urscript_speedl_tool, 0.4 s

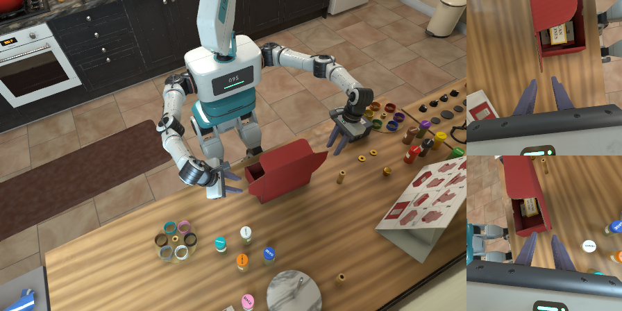R -51 939 575, 49 82 31, 6 32 -95, 36. L 335 965 745, -19 98 -7, -42 -1 91, 36. Base. Camera 1166, -6 80 60, 100 7 0

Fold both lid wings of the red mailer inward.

speedl(in_tool([-0.001, 0.023, 0.059, -0.34, -0.81, -0.99]), a=5) # right
rq_move(184) # right
speedl(in_tool([0.000, 0.000, 0.000, 0.00, 0.00, 0.00]), a=5) # left
rq_move(184) # left
set_base([0.000, 0.000, 0.000])
